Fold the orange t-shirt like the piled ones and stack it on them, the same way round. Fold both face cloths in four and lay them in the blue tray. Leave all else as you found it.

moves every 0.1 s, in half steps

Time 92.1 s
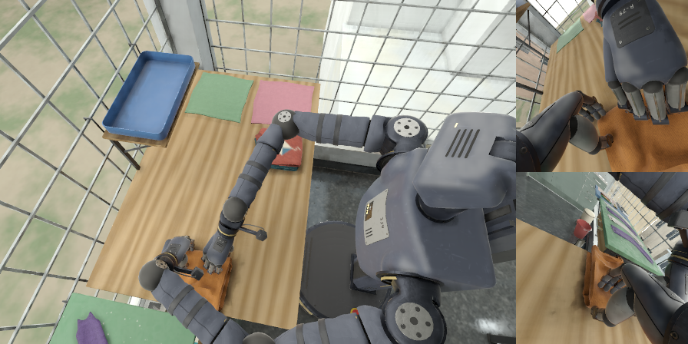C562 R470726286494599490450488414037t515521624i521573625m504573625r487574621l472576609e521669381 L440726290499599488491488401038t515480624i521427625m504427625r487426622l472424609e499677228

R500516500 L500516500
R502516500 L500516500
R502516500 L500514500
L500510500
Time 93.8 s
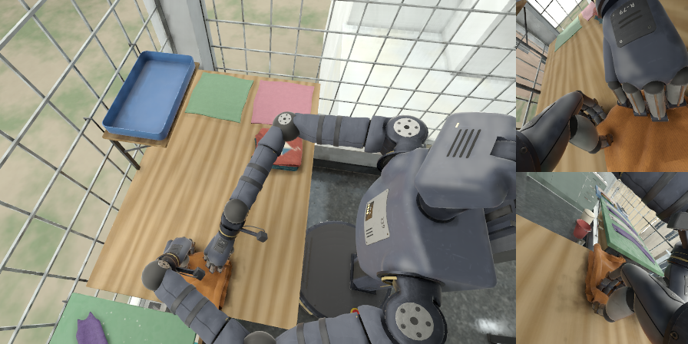C562 R470729285493599489450487414019t515530624i521563626m504565625r487562621l472562609e522671381 L440729290499599488491488401026t515479625i521436625m504439625r488440622l472438609e500678228

Rt500505500i500491499m500495500r500495500l500494500 Li500505500m500505500r500505500l500505500
Rt501505500i500497499m500495500r500495500l500494500 Li500505500m500505500r500505500l500505500
Rt501506500m500495500r500495500l500494500 Li500506500m500506500r500505500l500505500
Rt501507500m500495500r500495500l500494500 Li500506500m500506500r500505500l501505500
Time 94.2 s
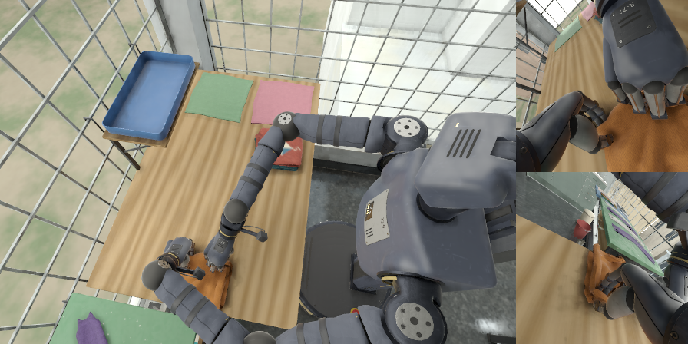C562 R470728285493599489450487414013t514533625i521561626m504561626r487557622l472555609e522671381 L440729290499599488491488401022t515479625i521441626m504444626r487446622l472444609e500678228

Rt501508499m500499500r500494500l501494500 Li500506499m500507499r500505500l501505500
Rt501509499r500494500 Li500507500m500508499r500506500l501505500
Rt501510497i500495499m500497499r501499499l500502500 Li500506500
Rt503522492i499488496m500493498r501500499l500506500 Li500506499l500502500
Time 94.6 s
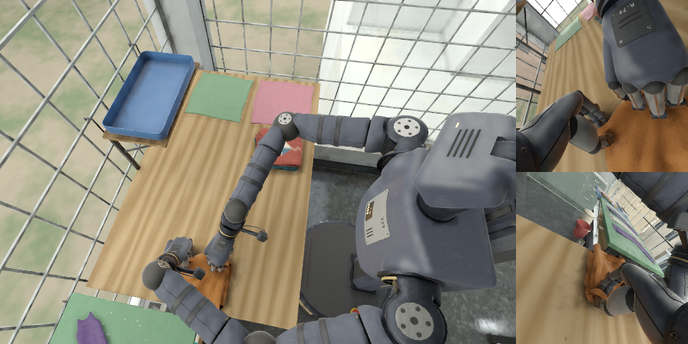C562 R470728286493599489450487414010t514536626i521561626m504560625r487553623l473549610e522671381 L440729290499599488491488401017t515480625i521447626m504450627r487452622l473450609e500678228

Rt505533485i499481493m501489496r501500499l500505500 Lt501487498i500506498m500504498
Rt505535482i499479491m501489495 Lt502473494i499512495m501507496
Ri499480492 Lt503462487i498517492m501510494
Rr500498499 Lt504461485i498519491m501511494
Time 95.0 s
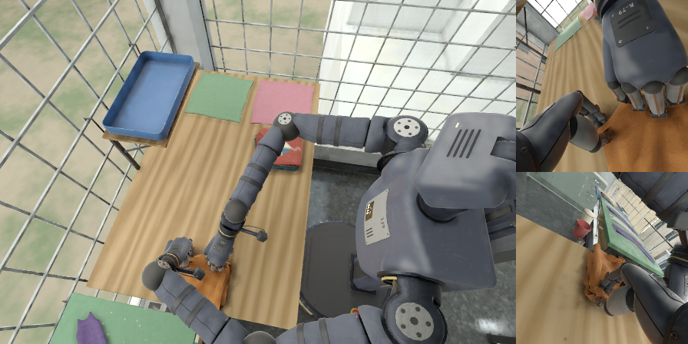C562 R470728286493599489450487414005t514540624i522559626m505560625r488555622l473554610e522671381 L440729290499599488491488401008t515474624i521450625m503452626r487453622l472451609e500678228

Lt504463485
Rm500489496 Li497519491
Lt503464485i498519491
Lt503463485
hold
Li498519490
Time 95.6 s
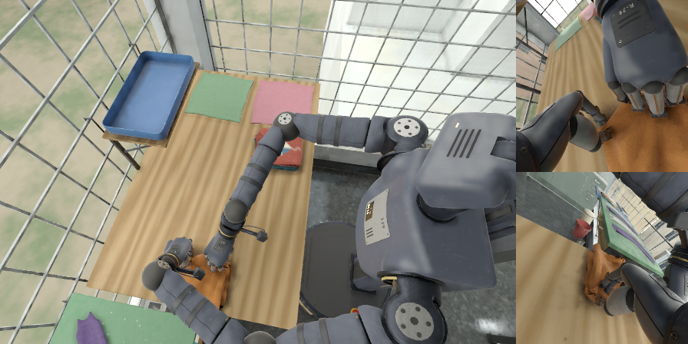C562 R470728286493599489450487414005t514540624i522560626m504560625r487555622l473554610e522671381 L440729290499599488491488401006t516473624i521451625m508452626r487453622l472451609e500678228

hold
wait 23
R501508504 L500506502
R500506506 L500504502
R500504506 L501502504
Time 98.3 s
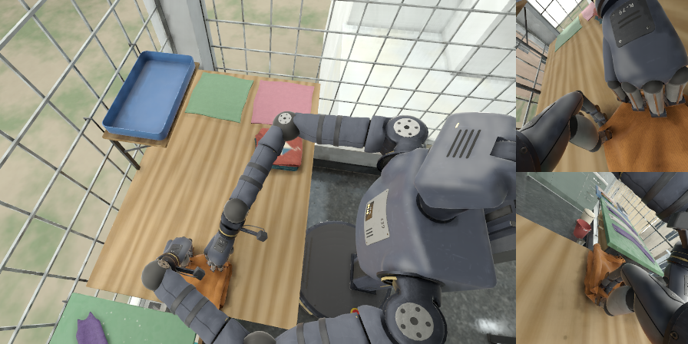C562 R470728286493599489450487414005t514540624i522560626m504560626r487555622l473554610e522671381 L440729290499599488491488401006t516473624i521451625m508452626r487453622l472451609e499678228

R502500507 L500498506
R502496509 L500494506500500500500
R502494509 L500490506
R502490509 L502488507e497488497
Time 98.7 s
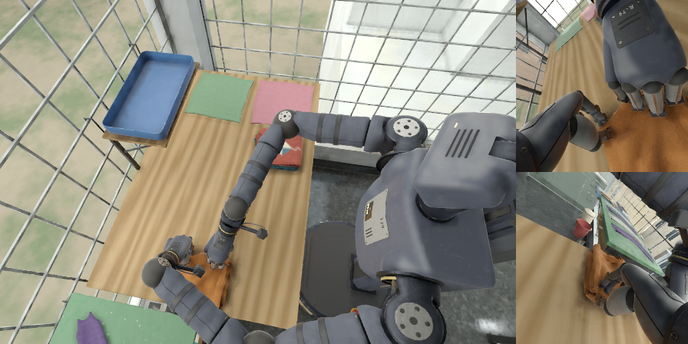C562 R470727288494599490450488414005t514540624i522560626m504560626r487555622l473554610e522670383 L440727292499599488491488401006t516472624i521451625m508451626r487453622l472451609e499678229

R504484509e499482510 L502486509
R503482511 L502482509
R503480513500498500500 L503480513
R505478514 L503476513500498500500
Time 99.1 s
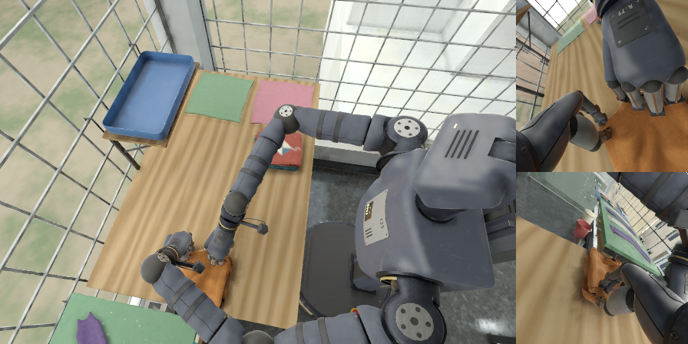C562 R471723290494599490451488414005t514540624i522560626m504560626r487555622l473554610e522667385 L441723294499599488491488401006t516472624i521451625m508451626r487453622l472451609e498675229

R505476512 L505476514
R505474514 L505474514
R504470517 L504470516
R505464520502498500500 L506464518502500500500
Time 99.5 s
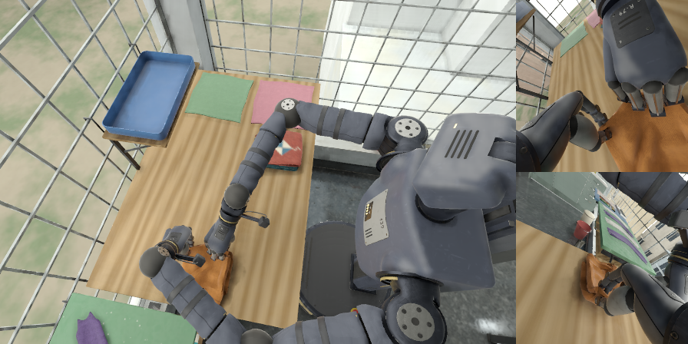C562 R472717293494599490451488414005t514540624i522560626m504560626r487555622l473554610e523664389 L442717297499599488492488401006t516472624i521451625m508451626r487453622l472451609e498673230

R507460522 L507460522502498499500
R508458525502498499500 L507456522502498499500
R510454525504498499500 L506454524504498499500
R510452525504498499500 L509452523
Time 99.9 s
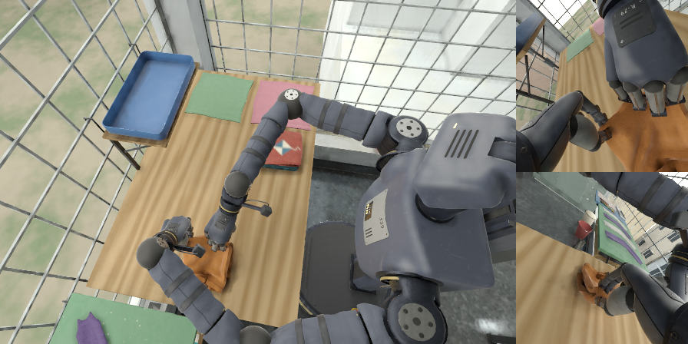C562 R473707299493599492453490413005t514540624i522560626m504560626r487555622l473554610e525659394 L443707302500600491494491401006t516472624i521451625m508451626r487453622l472451609e497670231

R508452525504498499500e508464518 L509452521504498499500
R508452525504496499500 L509452521504496499500e495478505
R511452523505496497500 L509452521504496499500e498476501
R511452523507494498500 L508452518506494501500
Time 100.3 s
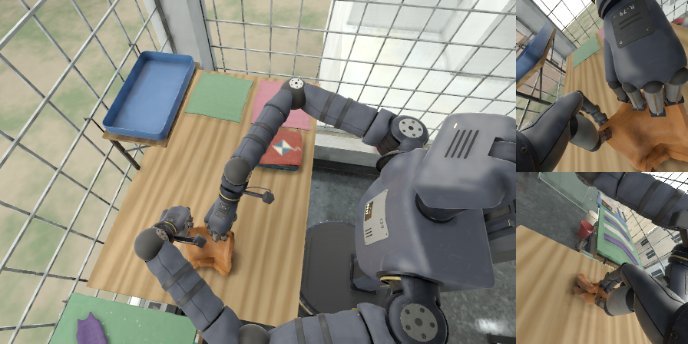C562 R475697304495600495455493411004t514540624i522560626m504560626r487555622l473554610e527652398 L445697307500600494496494400006t515472624i522451625m508451626r487453622l472451609e496665232

R512452526506492500500 L510452517508492500500
R512452526508490500500 L511452513508490500500
R512452526509488498500 L512450511508488500500
R512454524509486498500 L512454509508486500500
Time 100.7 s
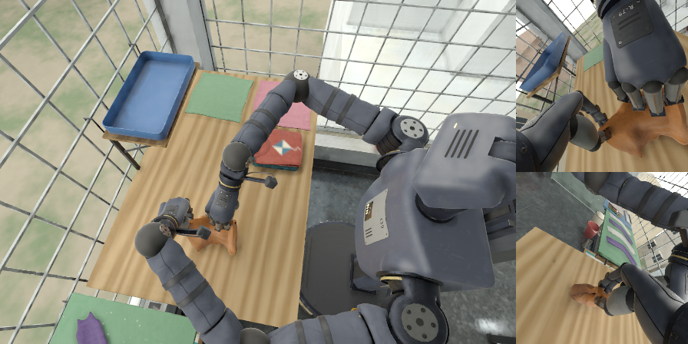C562 R478687310495600500462498407004t515540624i522559626m504560626r487555622l473554610e529646400 L448686310500600500505500400006t515471624i522451625m508451627r487453622l472451609e496663231

R512456524510484501500 L513456507509484498500
R512460524510482501500 L513460505510482501500
R512464524510482501500 L514464503510482501500
R513470522508482500500 L514470502508482500500
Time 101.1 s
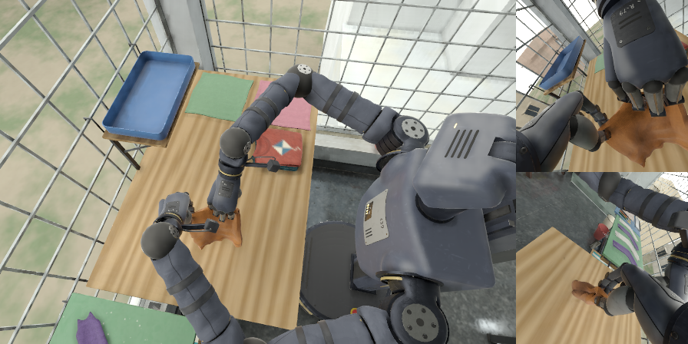C562 R480678316493600507475505403004t515540624i522559626m504559626r487555622l473554610e530642401 L451678312500600507518507402006t514471624i522451625m509450627r487453622l472451609e496661226

R511474521508482500500 L515474500508482500500
R511476521510480501500 L515476500510480502500
R509478521510478502500e502482499 L515478498508476502500e511492466
R510480519508476502500 L516480496508476502500
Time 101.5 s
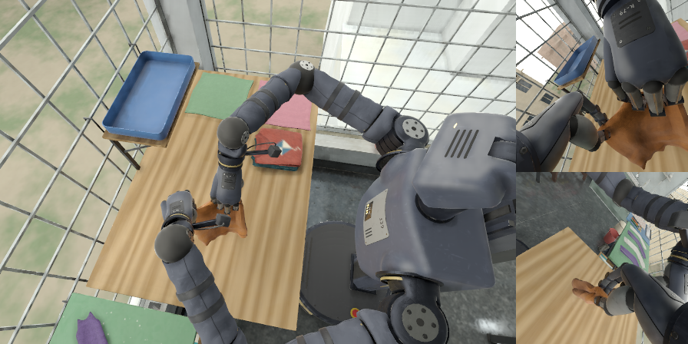C562 R482673320491599512490511401004t516540624i522560626m504559625r487555622l473554610e531640402 L454673312497599513534513407005t513471624i522451625m509450627r487453622l472451609e498660221

R509482521508474502500 L516480494508476502500
R507484520508474502500 L518484494508476502500
R506486518508476502500 L518486494505476503500
R506488516508478502500 L516490494505476503500i497520490
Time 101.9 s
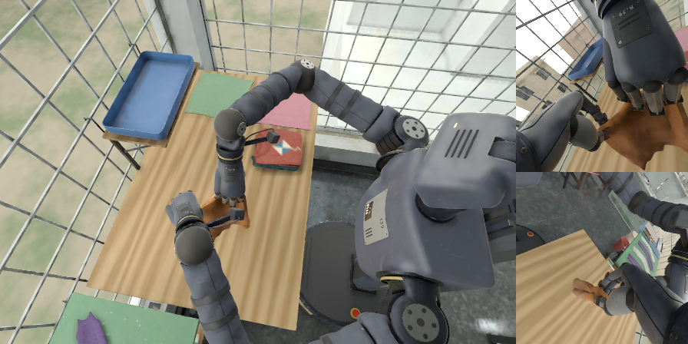C562 R484670325486598515509516402004t516540624i522560626m504559625r487555622l473554610e531639401 L457669311491598517550519415005t512470624i522451625m509449628r487453622l472451609e500659215

R507490514507478504500 L516490494506478501500
R505492514505478503500 L516492494506480501500
R503494511504480501500 L514494493503480503500
R503496511504484501500 L512496495503482503500t507466486
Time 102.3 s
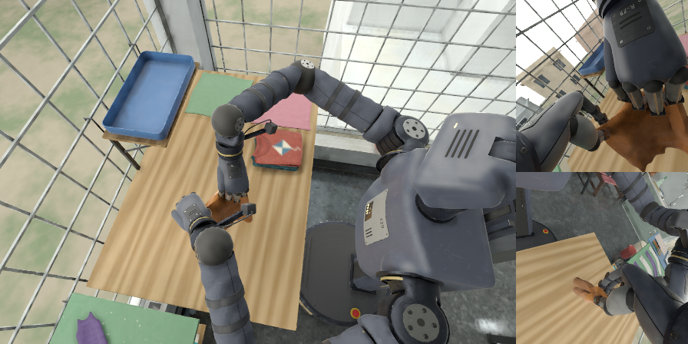C562 R484668327482597516524520405004t517540624i522560626m504559625r487555622l473554610e530638401 L460668309487597519562523425005t511469624i522451625m509449628r487453622l472451609e502659211

R502496509503486503500 L511494497503486503500
hold
R501500502502498500500 L502498499500498500500
hold
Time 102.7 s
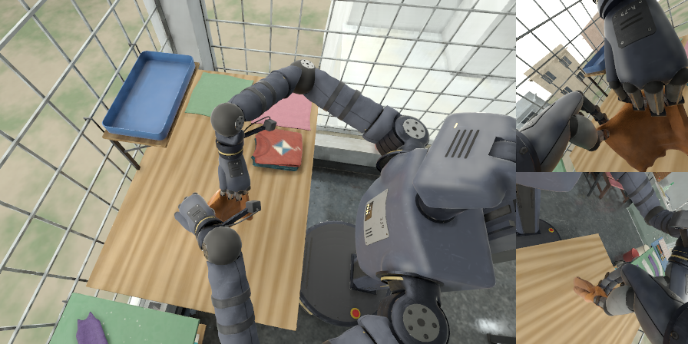C562 R484668328480597516529522407004t517540624i522560626m504559625r487555622l473554610e530638401 L461667309485597520565525429005t511469624i522450625m509448628r487453622l472451609e502659210

hold
hold
hold
hold
L500500500
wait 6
B500500493
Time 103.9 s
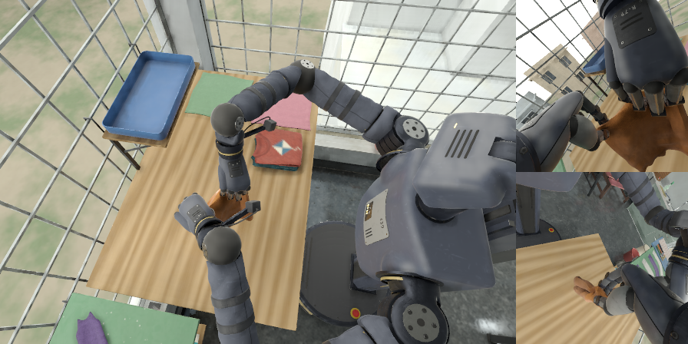C562 R484668328480597516528522407004t517540624i522560626m504559625r487555622l473554610e530638401 L461667309485597520565525428005t511469624i522450625m509448628r487453622l472451609e502659210

B500500480
L501500502 B500500465
B500500452
R502498507 B500500442
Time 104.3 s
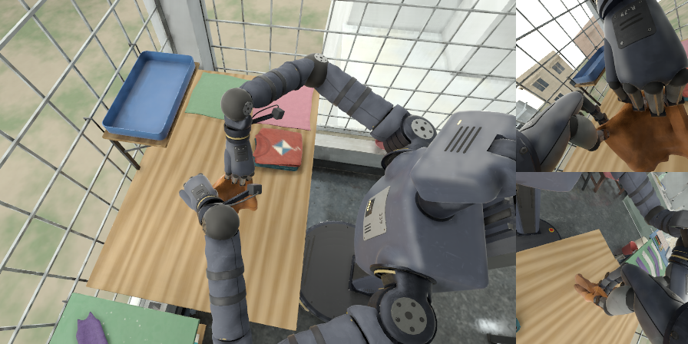C562 R489668342482597519517522404004t517540624i522560626m504559625r487555622l473554610e540638407 L463667326487597521557525421005t511469624i522450625m509448628r487453622l472451609e494659220

L501498504 B500500434
Li497521490 B500500429
R502500500 B500500426
B500500426
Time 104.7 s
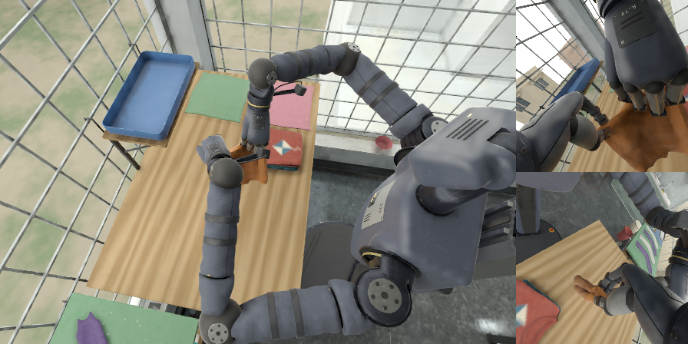C562 R501668366486597522496522402004t516540624i522560626m504559625r487555622l473554610e565638418 L473667356492597523538524411005t512469624i521451625m509448628r487453622l472451609e480659246

Lt507465485 B500500430
B500500437
B500500446
B500500456
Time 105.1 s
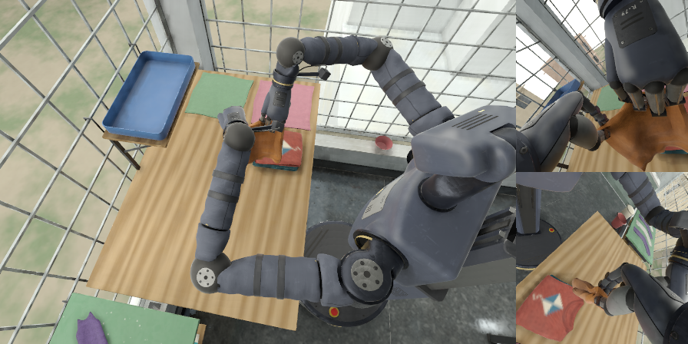C562 R515668384490597524479522405004t516540624i522559626m504559625r487555622l473554610e589638424 L486667379496597524522524405005t513470624i521451625m509449628r487453622l472451609e473659271

R499500498 L499500496 B500500469
B500500484
R497500495 L497500495
hold
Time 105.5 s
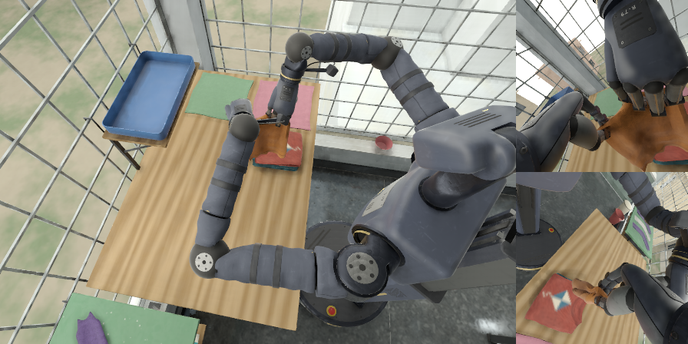C562 R519668387492597524475522406004t515540624i522559626m504559625r487555622l473554610e596638424 L489667383497597524518524405005t513470624i521450625m509449628r487453622l472451609e471659278

hold
hold
hold
hold
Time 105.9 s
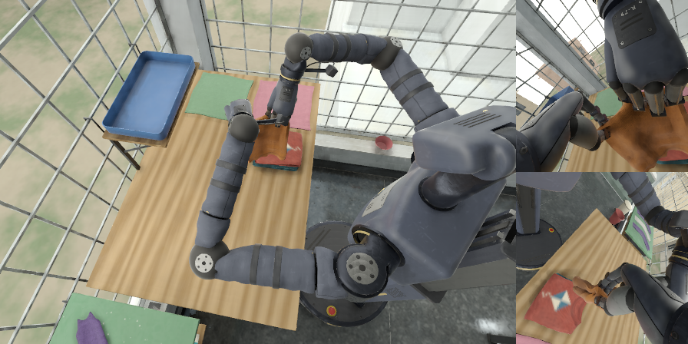C562 R519668387492597524475522406004t515540624i522559626m504559625r487555622l473554610e596638424 L489667383498597524518525405005t513470624i521451625m509449628r487453622l472451609e471659278

hold
hold
hold
hold
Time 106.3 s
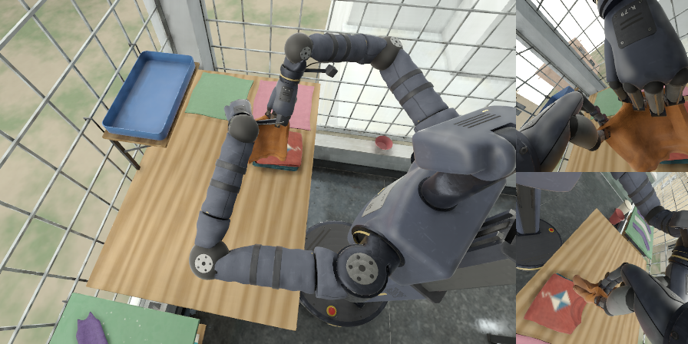C562 R519668387492597524475522406004t515540624i522559626m504559625r487555622l473554610e596638424 L489667383498597525518525405005t513470624i521451625m509449628r487453622l472451609e471659278

hold
hold
hold
hold
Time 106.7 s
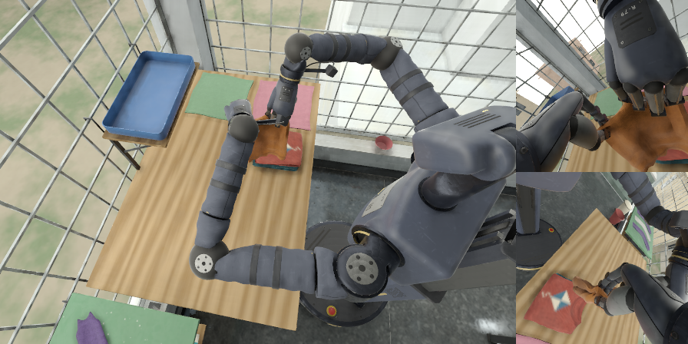C562 R519668387492597524475522406004t515540624i522559626m504559625r487555622l473554610e596638424 L489667383498597525518525405005t513470624i521451625m509449628r487453622l472451609e471659278

hold
hold
hold
hold
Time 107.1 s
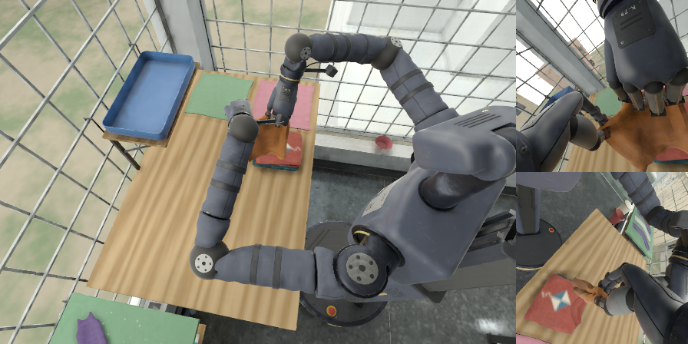C562 R519668387492597524475522406004t515540624i522559626m504559625r487555622l473554610e596638424 L489667383498597525518525405005t513470624i521451625m509449628r487453622l472451609e471659278

hold
hold
hold
hold
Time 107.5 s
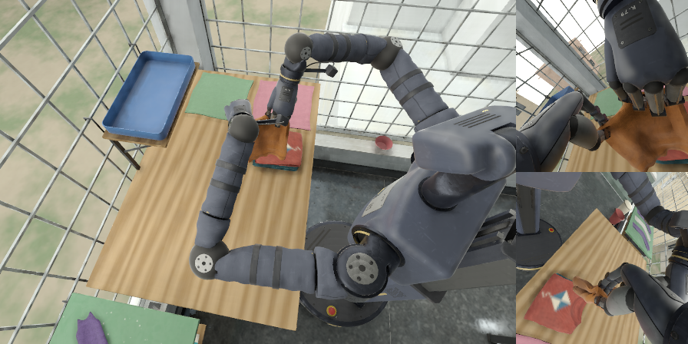C562 R519668387492597524475522406004t515540624i522559626m504559625r487555622l473554610e596638424 L489667383498597525518525405005t513470624i521451625m509449628r487453622l472451609e471659278

hold
hold
R499500504502496500500 L498500500502498500500
R496498507502494500500 L496500499502494500500
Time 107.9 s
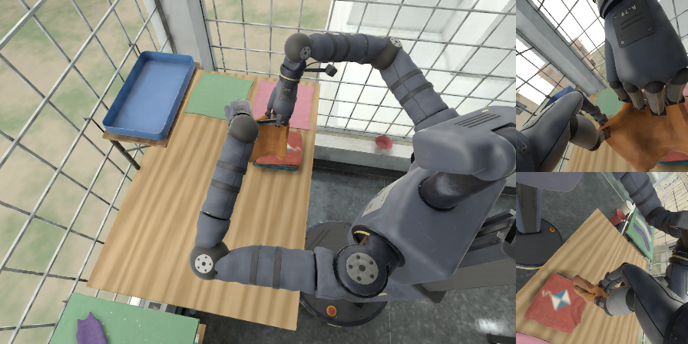C562 R519668388491596525476522405004t515540624i522559626m504559625r487555622l473554610e596638424 L489667383497597525519525405005t513470624i521451625m509449628r487453622l472451609e471659278

R494498509504490501500 L495500497504490501500
R493500511504488501500 L495500497504486501500
R492500515506486500500 L495500497504484501500
R490500516506482501500 L495500497505484503500
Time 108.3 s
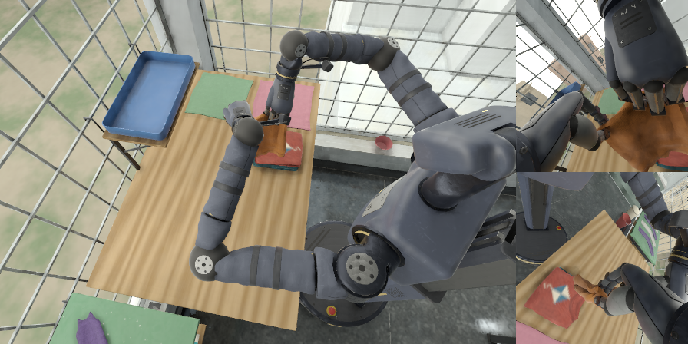C562 R517668391488596527486525404004t516540624i522559626m504559625r487555622l473554610e594638423 L487667383493596528529528408005t513469624i521451625m509449628r487453622l472451609e471659277

R490500516508482502500 L495500497507482504500
R489500518508480502500 L495500497508480502500
R487500519508478502500 L496500499506478501500
R485500519507478504500 L496500499505478503500
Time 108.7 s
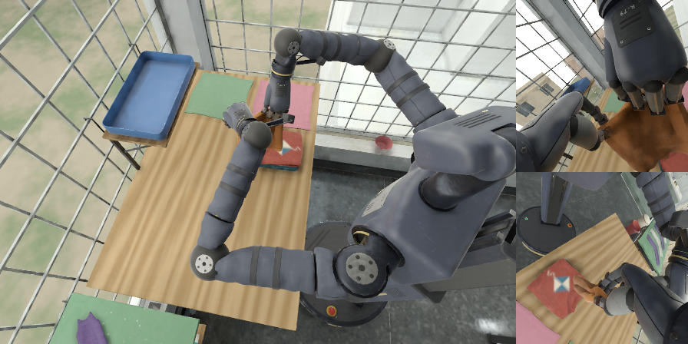C562 R513668395482594529501530405004t516540624i522559626m504559625r487555622l473554610e591638422 L486668382487594531542534416005t512469624i521451625m509448628r487453622l472451609e471660277

R487500519507478504500 L496500499507478504500
R484500521509476504500 L497500497507476504500
R484500521509476504500 L497500497507476506500
R482500520509476504500 L496500499507474506500
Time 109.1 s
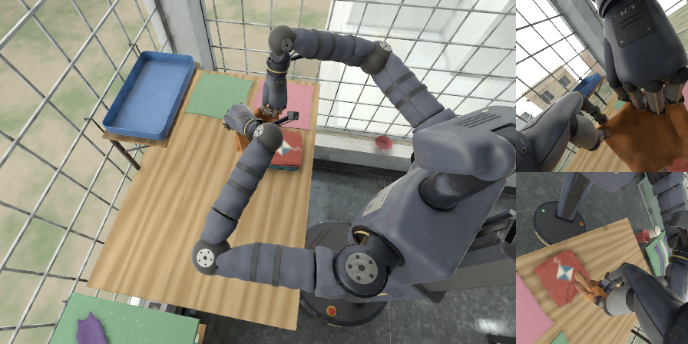C562 R510668399473591531516536408004t517540624i522559626m504559625r487555622l473554610e588638420 L485667382478592533555540427004t511469624i521451625m509448628r487453622l472451609e472661280

R482500522509476504500 L498502500507474506500
R482500522507474506500e490492491 L498502500507474506500
R482500520507474506500 L498502500507474506500
R480500520507474506500 L502500500506476508500e507494531
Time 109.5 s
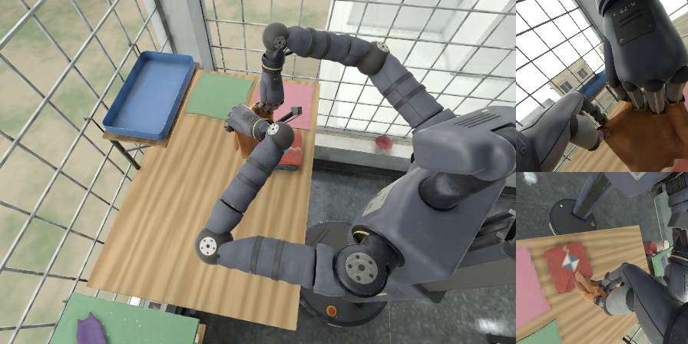C562 R505668403464588529532541415004t517540624i522560626m504558625r487555622l473554610e585637418 L484668382468589533566546441004t510468623i521451625m509448628r487453622l472451609e473662286

R480502520507476506500t502532483 L502500500504476507500t508466486
R480504520506476508500 L500502500504474507500
R480504520506476508500 L501504502504474507500
R480502520506476508500 L501504504504476507500
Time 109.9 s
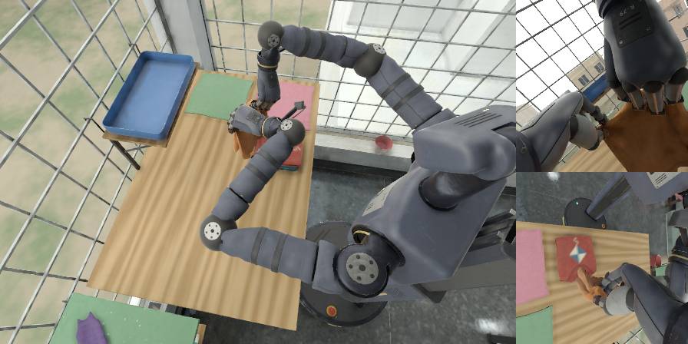C562 R500668408454585525545547424004t518540624i522560626m504558625r487555622l473554610e582638416 L484668382457586529574552456004t510468623i521451625m509447628r487453622l472451609e475661294

R481502518506476508500 L501504502504476507500
R481504516504478507500 L503504503502476507500
R481504516504478507500 L503504505502478507500e512486534
R481504516504478507500 L505506505502480507500e508446527
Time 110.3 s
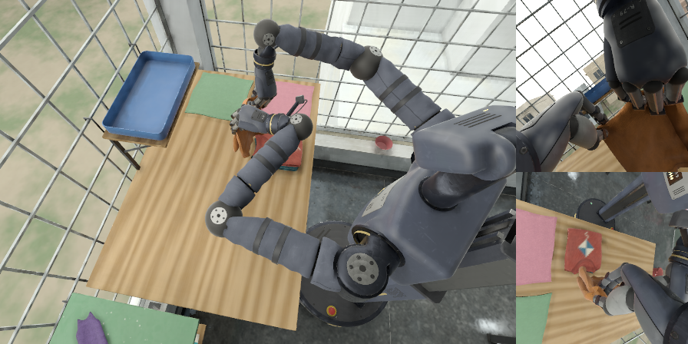C562 R496669411446582519555552434003t519540624i522560626m504558625r487555622l473554610e580638414 L484669383449583523577556471003t509467623i521451625m510447628r487453622l472451609e478660302

R482504512502480507500 L505506505502480507500e512400526
R485504511503482505500 L503504505500480506500e517386523
R487504511503482505500 L503504505501482504500e528402528
R485506511502484507500 L503504503501484504500e532420527
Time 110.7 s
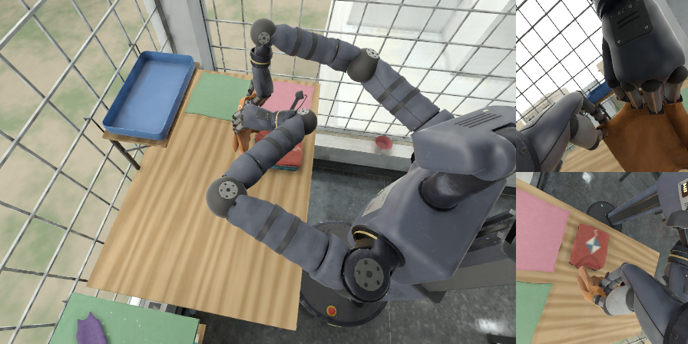C562 R492670413440579511562555444003t519541624i522560626m504558625r487555622l473554610e577639412 L484670384442579517578561483003t508467623i521451625m510447629r487453622l472451609e482639308

R485506511502486507500 L501504502501484504500e532438527
R487504509503486505500 L501502502501484504500e530454526
R490502508501488504500 L503502503499486504500e529464524
R490504506501490504500 L503504503500490502500e526472521
